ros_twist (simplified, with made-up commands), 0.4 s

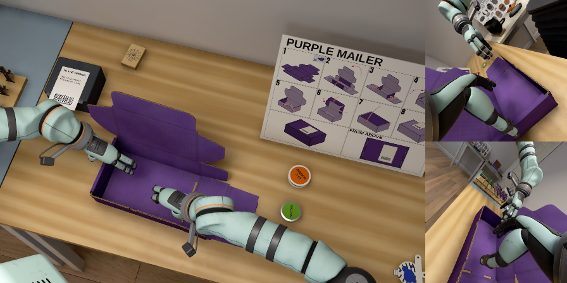R 411 -60 136, 6 13 -99, 38 91 14, 50, tips 12 8 104, 18 70 106, 3 71 106. L 484 105 117, 7 -1 -100, 5 100 -1, 81, tips 13 10 103, 18 -89 104, 4 -90 105. Base. Camera 92 -256 1346, 38 11 -92, 25 -97 -1

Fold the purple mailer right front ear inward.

right_twist: {linear: {x: 0.002, y: -0.007, z: -0.001}, angular: {x: 0.01, y: 0.00, z: 0.00}}
right_gripper: {position: 0.050}
right_thumb: {thumb_x: 0.000, thumb_y: 0.000, thumb_z: 0.000}
right_index: {index_x: 0.000, index_y: 0.000, index_z: 0.000}
right_middle: {middle_x: 0.000, middle_y: 0.000, middle_z: 0.000}
left_twist: {linear: {x: 0.002, y: -0.007, z: 0.000}, angular: {x: 0.01, y: 0.00, z: 0.00}}
left_gripper: {position: 0.081}
left_thumb: {thumb_x: 0.000, thumb_y: 0.000, thumb_z: 0.000}
left_index: {index_x: 0.000, index_y: 0.000, index_z: 0.000}
left_middle: {middle_x: 0.000, middle_y: 0.000, middle_z: 0.000}
cmd_vel: {linear: {x: -0.021, y: 0.058}, angular: {z: -0.074}}
